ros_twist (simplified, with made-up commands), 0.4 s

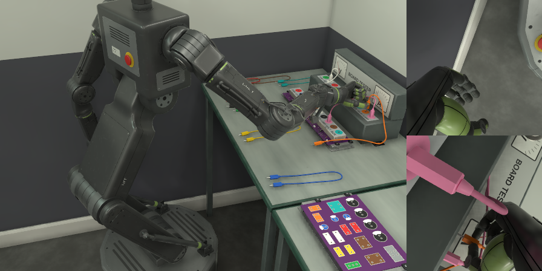R 649 -472 920, 53 -83 -19, 84 54 -2, 1, tips 17 35 106, 18 57 109, 7 45 62, -11 44 55, -22 43 50. L -161 303 439, -69 -32 -65, -40 -59 71, 36, tips 15 -21 124, 21 -72 126, 4 -73 125, -12 -73 122, -27 -75 109. Base. Camera -649 -1121 1668, 52 65 -55, 77 -63 -1

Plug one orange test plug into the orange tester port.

right_twist: {linear: {x: -0.001, y: 0.002, z: -0.013}, angular: {x: 0.00, y: 0.00, z: 0.00}}
right_gripper: {position: 0.000}
right_thumb: {thumb_x: 0.000, thumb_y: 0.000, thumb_z: 0.000}
right_index: {index_x: 0.000, index_y: 0.000, index_z: 0.000}
right_middle: {middle_x: 0.000, middle_y: 0.000, middle_z: 0.000}
right_ring: {ring_x: 0.000, ring_y: 0.000, ring_z: 0.000}
right_little: {little_x: 0.000, little_y: 0.000, little_z: 0.000}
left_twist: {linear: {x: 0.000, y: 0.000, z: 0.000}, angular: {x: 0.00, y: 0.00, z: 0.00}}
left_gripper: {position: 0.037}
left_thumb: {thumb_x: 0.000, thumb_y: 0.000, thumb_z: 0.000}
left_index: {index_x: 0.000, index_y: 0.000, index_z: 0.000}
left_middle: {middle_x: 0.000, middle_y: 0.000, middle_z: 0.000}
left_ring: {ring_x: 0.000, ring_y: 0.000, ring_z: 0.000}
left_little: {little_x: 0.000, little_y: 0.000, little_z: 0.000}
cmd_vel: {linear: {x: 0.000, y: 0.000}, angular: {z: 0.000}}
